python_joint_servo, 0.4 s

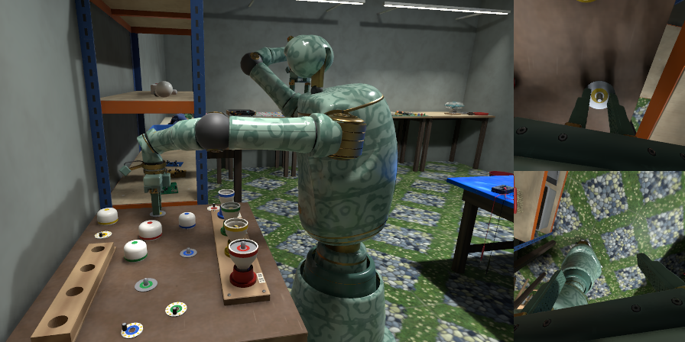R joints 143 19 45 112 1 124 30, 92 -520 337, 0 1 -100, -68 -73 -1, 110. L joints 108 10 -110 62 129 -90 82, 625 70 19, 0 0 -100, 10 -100 0, 26. Torso joints 205. Base. Camera 357 1023 411, -4 -96 -27, -100 4 2
right.servo_j([2.502, 0.328, 0.785, 1.954, 0.022, 2.158, 0.531])
right.gripper.move(0.110)
left.servo_j([1.893, 0.166, -1.911, 1.075, 2.253, -1.569, 1.431])
left.gripper.move(0.026)
torso.move(0.205)
base.move(0.000, 0.000, 0.000)

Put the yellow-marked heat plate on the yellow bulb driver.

left.servo_j([1.889, 0.165, -1.912, 1.074, 2.249, -1.565, 1.430])
left.gripper.move(0.000)
